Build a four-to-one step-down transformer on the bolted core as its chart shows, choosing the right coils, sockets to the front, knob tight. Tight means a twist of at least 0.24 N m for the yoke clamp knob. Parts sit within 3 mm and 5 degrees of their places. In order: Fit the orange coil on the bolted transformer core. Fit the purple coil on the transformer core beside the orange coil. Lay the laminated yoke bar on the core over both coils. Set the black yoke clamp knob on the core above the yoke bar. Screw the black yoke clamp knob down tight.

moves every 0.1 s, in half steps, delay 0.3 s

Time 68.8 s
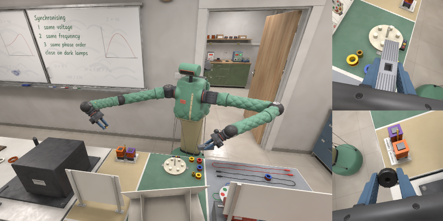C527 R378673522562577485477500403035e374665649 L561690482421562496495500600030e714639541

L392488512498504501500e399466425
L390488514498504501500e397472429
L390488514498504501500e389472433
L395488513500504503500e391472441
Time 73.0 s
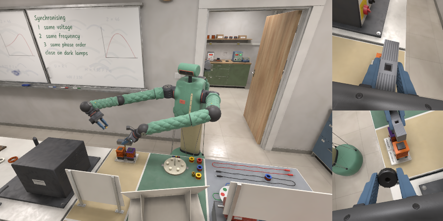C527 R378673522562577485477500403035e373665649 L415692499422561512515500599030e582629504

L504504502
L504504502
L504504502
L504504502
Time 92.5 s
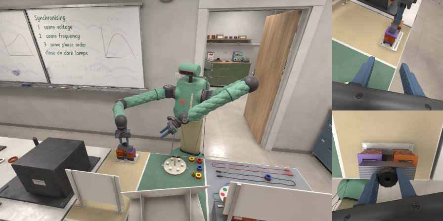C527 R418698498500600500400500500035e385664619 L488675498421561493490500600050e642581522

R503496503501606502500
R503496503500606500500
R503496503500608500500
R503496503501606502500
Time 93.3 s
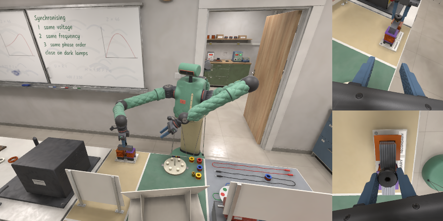C527 R418698498500600500515500599035e386668619 L488675498421561493490500600050e642581522

R504496502500562500500
R504496502500524500500
hold
hold
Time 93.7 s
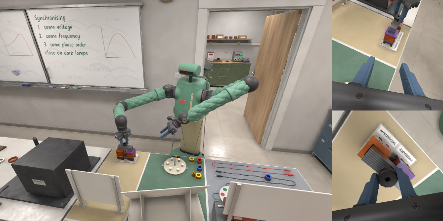C527 R418698498500600500578500563035e386670618 L488675498421561493490500600050e642581522

R501496502500496500510
R501496502500488500500
R501496502500452500500
R503496500500412500500e506488485
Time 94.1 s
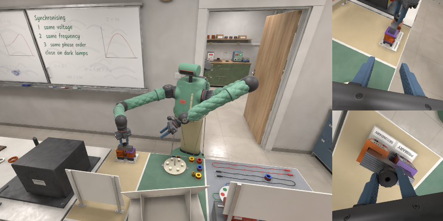C527 R418698498500600500580500559035e386670618 L488675498421561493490500600050e642581522

R504498502500396500500
R504496502500392500500
R501496502500392500500
R501496502500392500500
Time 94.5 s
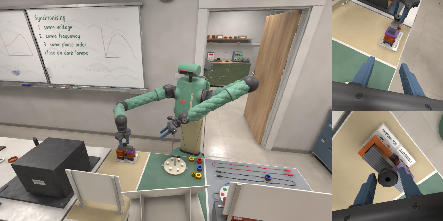C527 R418698498500600500546500589045e386668618 L488675498421561493490500600050e642582522

R501496502500394500500
R504496502500394500500
R504496502500394500500
R501496502500392500500
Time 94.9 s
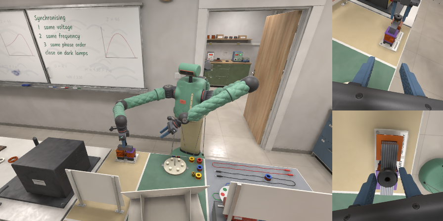C527 R418698498500600500466500594045e385666619 L488675498421561493490500600050e643582522

R501496502500396500500
R503496500500394500500
R503496500500394500500
R501498502500392500500
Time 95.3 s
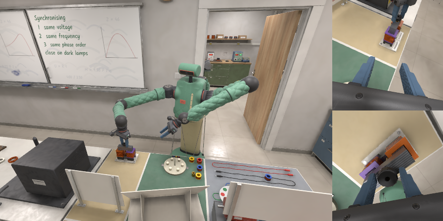C527 R418698498500600501409500540045e385664619 L488675498421561493490500600050e642582522

R503498503500396500500
R503496503500392500500
R501496502500392500500
R501496502500394500500e506490488
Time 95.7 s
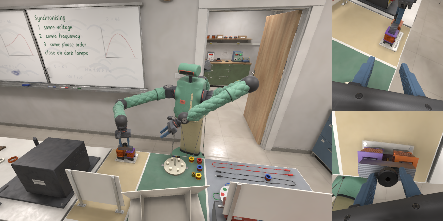C527 R418699498499600500407500462045e385663619 L488675498421561493490500600050e642582522

R503496500502396499500
R503494500502396499500
R503496503500394500500
R503496503500392500500
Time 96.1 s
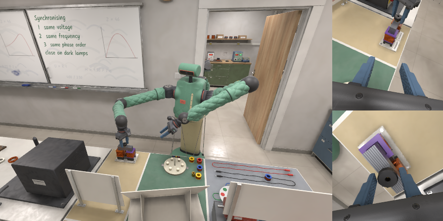C527 R418698498499600500464500407045e385661619 L488675498421561493490500600050e643582522

R501496502500394500500
R501496502500396500500
R501498502500394500500
R503498500502394499500
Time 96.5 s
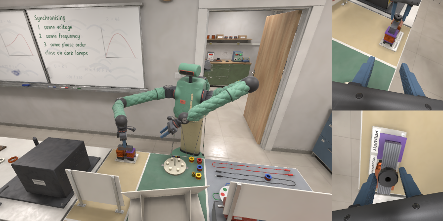C527 R418698498499600500543501410045e384660619 L488675498421561493490500600050e643582522

R503496500502394499500
R504496502500402500460
R503496503500440500460
R501496502500490500460
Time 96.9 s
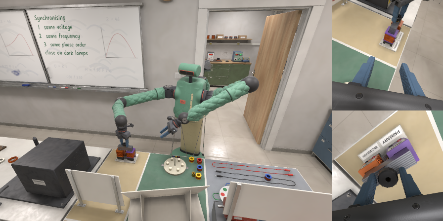C527 R418699498500600501595500469045e385659619 L488675498421561493490500600050e643582522

R501494502498546501465
R501496502498586501500
R501496502500602500500
R501496502500606500500e509502482
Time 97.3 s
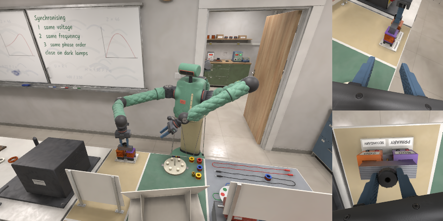C527 R418699498500600500600500497035e384660620 L488675498421561493490500600050e643582522

R501496502501608502500
R501496502501608502500
R501496502498608501500
R501496502500606503500
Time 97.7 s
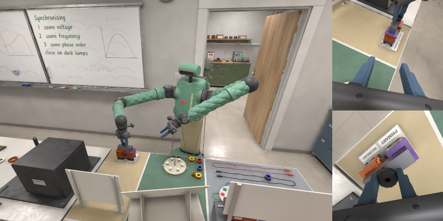C527 R418699498500600500570500429035e384660619 L488675498421561493490500600050e643582522

R501496502501604502500
R501496502500604500500
R501496502500608500500
R501496502500608500500
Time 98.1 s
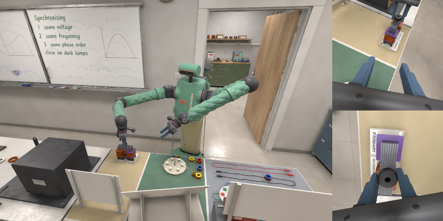C527 R418699498500600500505500400035e385661619 L488675498421561493490500600050e643582522

R501496502500608500500
R503496503500608500500
R503496503500606500500
R503496503501606502500
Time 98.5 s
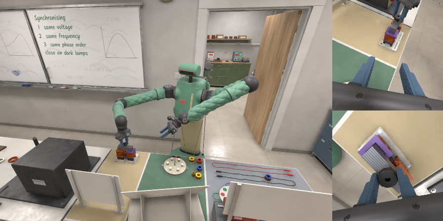C527 R418699498500600500425500434035e385663619 L488675498421561493490500600050e643582522

R503496503501604502500
R503496503500606500500e509506485
R503496503498606501500
R503496503501606502500
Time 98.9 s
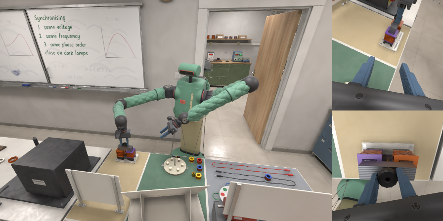C527 R418699498500600500400500509035e385665619 L488675498421561493490500600050e643582522

R503496503501606502500
R503496503500606500500
R503496503500608500500
R503496503501606502500
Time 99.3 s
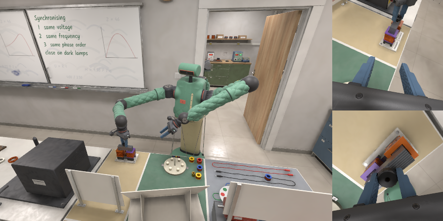C527 R418699498500600500430500572035e385665619 L488675498421561493490500600050e642581522

R503496503501606502500
R504496502500606500500
R504496502500606500500
R503496503500598500500
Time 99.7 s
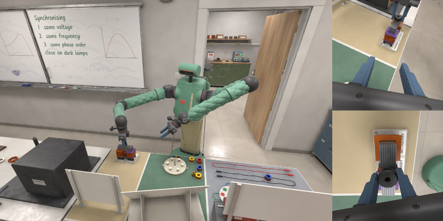C527 R418699498500600500514500599035e386668619 L488675498421561493490500600050e642581522

R503496503500562500500e509502482
R503496503500522500500
hold
hold
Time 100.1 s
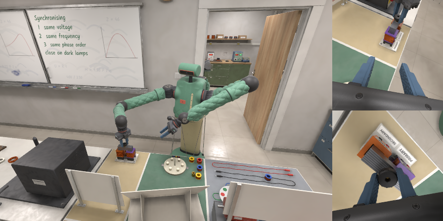C527 R418699498500600500577500564035e386669618 L488675498421561493490500600050e642581522

R503496500500496500510
R503496500500488500500
R503496500500452500500
R503496503500414500500
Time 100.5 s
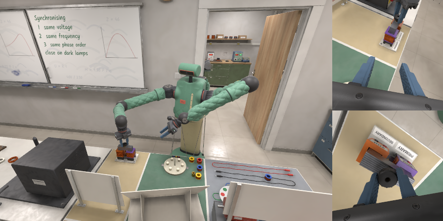C527 R418699498500600500580500561035e386669618 L488675498421561493490500600050e642581522

R503496503500396500500
R501496502500392500500
R503496500500396500500
R503496500500396500500
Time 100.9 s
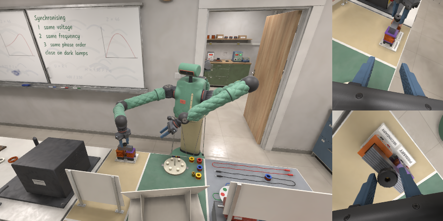C527 R418699498500600500544500590045e386668619 L488675498421561493490500600050e642582522

R501496502500392500500
R503496503500394500500
R504496502500394500500
R503496500500394500500
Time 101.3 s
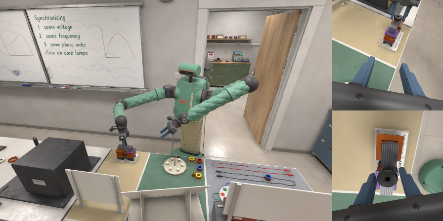C527 R418699498500600500466500594045e385666619 L488675498421561493490500600050e642582522

R501496502500396500500
R501496502500394500500
R501496502500394500500
R501496502500392500500
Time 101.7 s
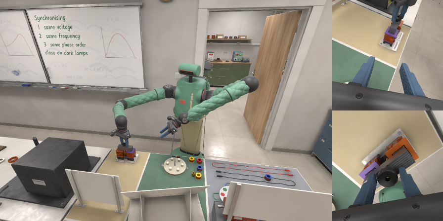C527 R418699498500600501408500540045e385665619 L488675498421561493490500600050e642582522

R504498502500394500500
R504498502500394500500
R501496502500392500500e506490488
R501494502500394500500
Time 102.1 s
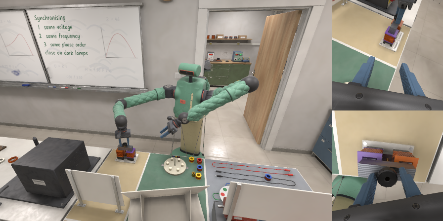C527 R418699498499600500408500462045e385663619 L488675498421561493490500600050e642582522

R501494502502396499500
R503498503502396499500
R503498500500396500500
R503496500500396500500
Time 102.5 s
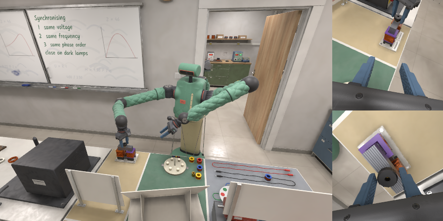C527 R418699498499600500465500406045e385661619 L488675498421561493490500600050e642582522

R503496503500396500500
R503496503500394500500
R501496502500394500500
R501496502502396499500
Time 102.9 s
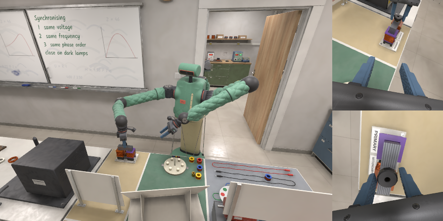C527 R418699498500600500543500410045e384660620 L488675498421561493490500600050e642582522

R501496502502394499500
R503496500500400500460
R503496500498438501460
R504496502500490500460
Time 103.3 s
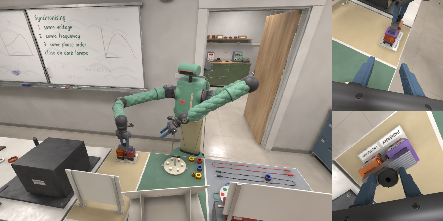C527 R418699498500600501595500468045e384660619 L488675498421561493490500600050e642582522

R503496503500546500460
R503496503500588500500
R503496503500604500500e509504482
R503496503500606500500
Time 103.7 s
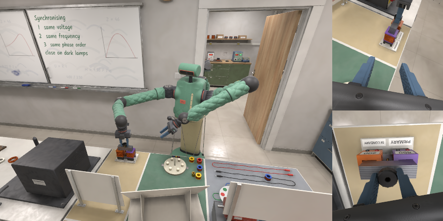C527 R418699498500600500600500498035e384660620 L488675498421561493490500600050e642582522

R501496502500606500500
R501496502500606500500
R501496502500606500500
R501496502500608500500
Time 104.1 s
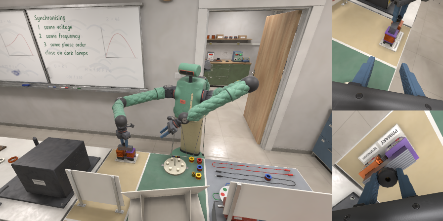C527 R418699498500600500569500428035e384660619 L488675498421561493490500600050e642582522

R503496503501608502500
R503496503501608502500
R503496503500608500500
R503496503500608500500
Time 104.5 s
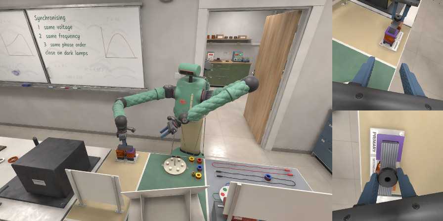C527 R418699498500600500496500400035e385662619 L488675498421561493490500600050e642582522

R503496503501606502500
R503496503501604502500e509504485
R503496503498606501500
R503496503498606501500
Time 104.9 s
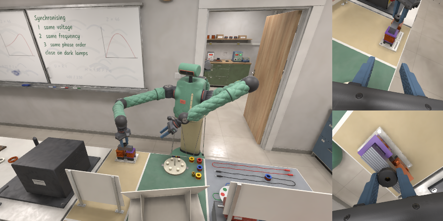C527 R418699498500600500425500434035e385663619 L488675498421561493490500600050e642581522

R503496503501606502500
R503496503501608502500
R503496503501604502500
R503496503501606502500
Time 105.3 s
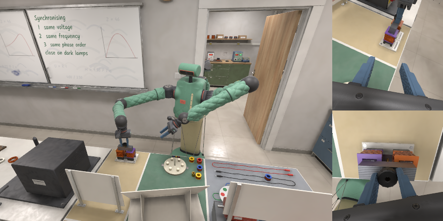C527 R418699498500600500400500509035e385664619 L488675498421561493490500600050e643582522

R503496503501606502500
R503496503501608502500
R503496503501606502500
R503496503501604502500
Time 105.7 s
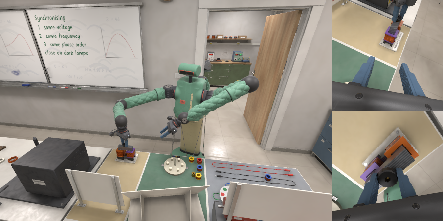C527 R418699498500600500438500578035e385666619 L488675498421561493490500600050e643582522

R503496503501606502500
R503496503501608502500e510508484
R503496503501608502500
R503496503500600500500
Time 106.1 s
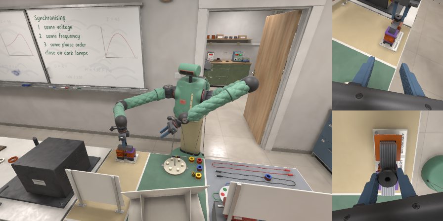C527 R418699498500600500513500599035e386668619 L488675498421561493490500600050e643582522

R503496503500560500500
hold
hold
R503496503500500500500
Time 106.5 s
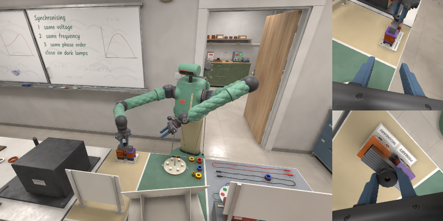C527 R418699498500600500577500563035e386669618 L488675498421561493490500600050e642581522

hold
hold
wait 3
R503496503500496500510
R503496503501488502500
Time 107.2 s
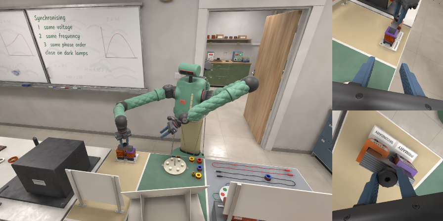C527 R418699498500600500580500560035e386669618 L488675498421561493490500600050e642581522

R503496503501452502500
R501496502500412500500
R503496500500396500500
R503498500500394500500
R503498500500396500500
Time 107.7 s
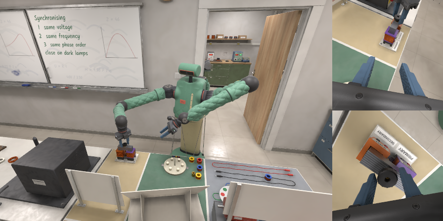C527 R418699498500600501569500573045e386669618 L488675498421561493490500600050e642581522

R501496502500394500500
R503496503500394500500
R503496503500394500500
R503496500500394500500
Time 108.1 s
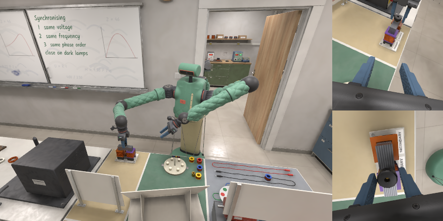C527 R418699498500600500486500599045e385667619 L488675498421561493490500600050e642582522

R503496500500392500500
R503496500500394500500
R501496502500394500500
R501496502500392500500
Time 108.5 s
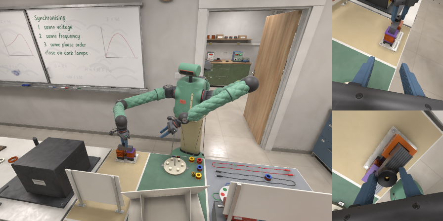C527 R418699498500600500419499558045e385665619 L488675498421561493490500600050e642582522

R503496503500396500500
R503496503502394499500
R501496502502396499500
R503496500500394500500
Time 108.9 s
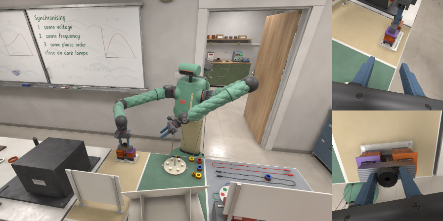C527 R418699498499600500400499491045e385664619 L488675498421561493490500600050e642582522

R503496500500392500500e505492491
R501496502500394500500
R501496502500394500500
R504498502500396500500
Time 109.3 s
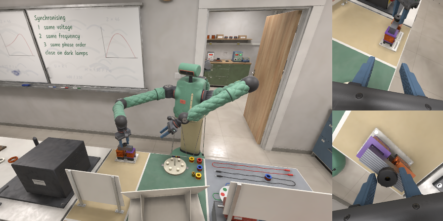C527 R418699498500600500438500422045e385663619 L488675498421561493490500600050e642582522

R504496502500394500500
R501496502502396499500
R501496502502394499500
R501498502500394500500
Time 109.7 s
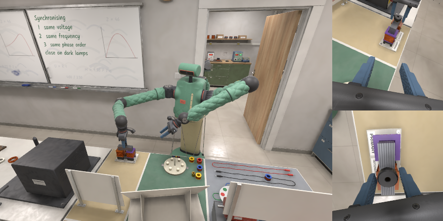C527 R418699498499600500524500403045e384661619 L488675498421561493490500600050e642582522

R503496503500396500500
R503496503500394500500
R503496500500400500460
R503496500500442500460
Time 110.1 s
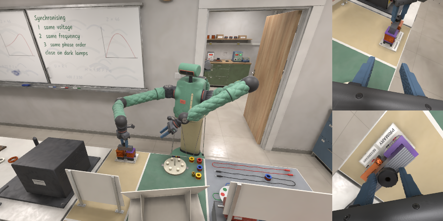C527 R418699498500600500586500450045e384660620 L488675498421561493490500600050e642582522

R503496500500492500460
R501496502500546500465
R501496502500588500500
R501496502498602501500e507502487
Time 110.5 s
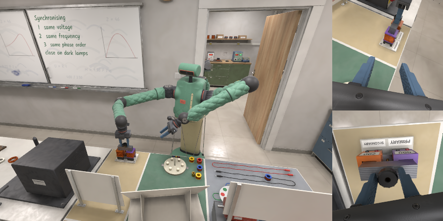C527 R418699498500600500600500504035e384660620 L488675498421561493490500600050e642582522

R501496502498608501500
R501496502500606500500
R501496502500606500500
R501496502501606502500
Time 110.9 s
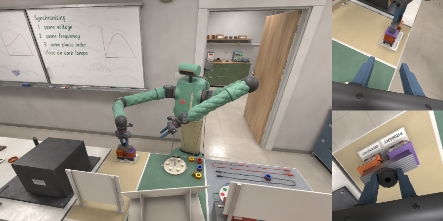C527 R418699498500600500583500444035e384660620 L488675498421561493490500600050e643582522

R501496502501608502500
R501496502501606502500
R501496502501608502500
R501496502501604502500
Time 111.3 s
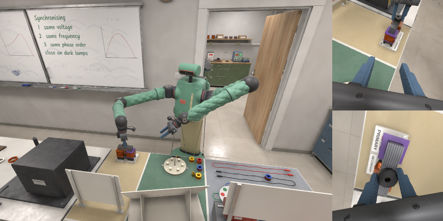C527 R418699498500600500516500401035e385661619 L488675498421561493490500600050e643582522

R501496502500608500500
R503496503500606500500
R503496503500604500500
R503496503500604500500
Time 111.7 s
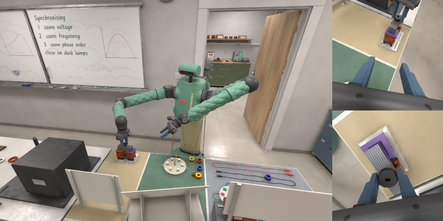C527 R418699498500600500447500415035e385662619 L488675498421561493490500600050e643582522

R503496503501606502500
R503496503501608502500e509504485
R503496503500606503500
R503496503500608503500
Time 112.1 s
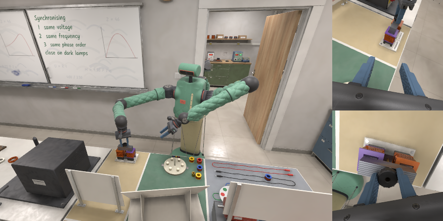C527 R418699498500600500401500489035e385665619 L488675498421561493490500600050e643582522

R503496503501602502500
R503496503501584502500
R503496503501564502500
R503496503501556502500
